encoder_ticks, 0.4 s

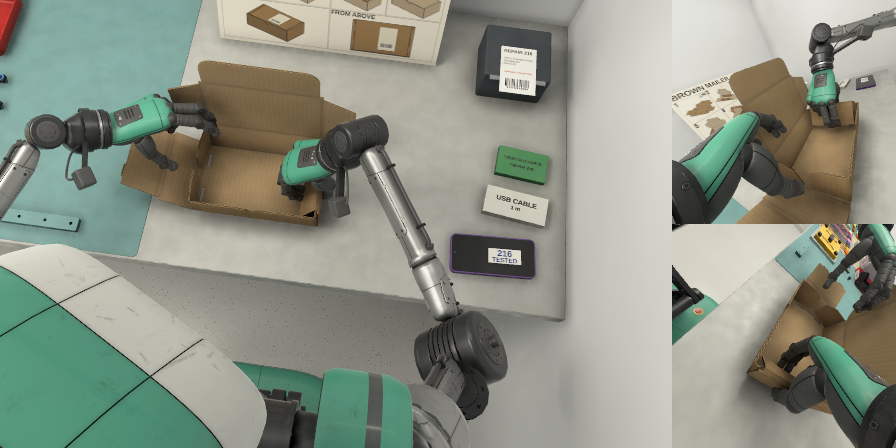R joints 36 26 -39 88 61 -82 -55, 464 -96 829, 2 -17 -98, 2 99 -17, 28, tips 15 26 124, 23 69 125, 7 69 124, -10 43 57, -22 42 52. L joints 17 36 -20 97 90 -52 -42, 489 109 898, 7 -51 -85, -60 67 -45, 80, tips 15 1 124, 23 -94 125, 7 -94 126, -10 -40 66, -21 -39 60. Torso joints 306. Base. Camera 49 -169 1829, 34 2 -94, 14 -99 3
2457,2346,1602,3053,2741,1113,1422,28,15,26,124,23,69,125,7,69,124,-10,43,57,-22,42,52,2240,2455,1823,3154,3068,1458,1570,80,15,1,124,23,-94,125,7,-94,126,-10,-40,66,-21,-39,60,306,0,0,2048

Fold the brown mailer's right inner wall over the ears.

2458,2345,1600,3052,2738,1112,1423,13,19,58,111,21,52,120,6,54,118,-10,43,56,-21,42,52,2195,2438,1856,3147,3109,1490,1693,80,15,1,124,23,-94,125,7,-94,126,-10,-40,66,-21,-39,60,306,0,0,2048
